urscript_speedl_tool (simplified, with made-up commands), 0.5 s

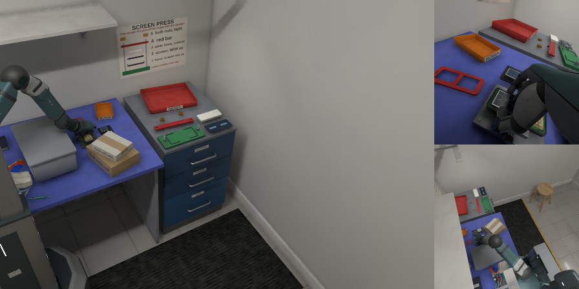R -582 1317 1529, -23 91 34, 84 1 54, 18, tips 17 23 107, 17 69 107, 6 44 74. Base. Camera 1343, 6 66 75, 100 -9 0

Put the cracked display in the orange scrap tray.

speedl(in_tool([0.003, 0.000, -0.004, 0.00, 0.00, 0.00]), a=5)
rq_move(249)
set_thumb([0.000, 0.011, -0.003])
set_index([0.003, -0.008, -0.005])
set_middle([0.000, 0.001, -0.007])
set_base([0.000, 0.000, 0.000])
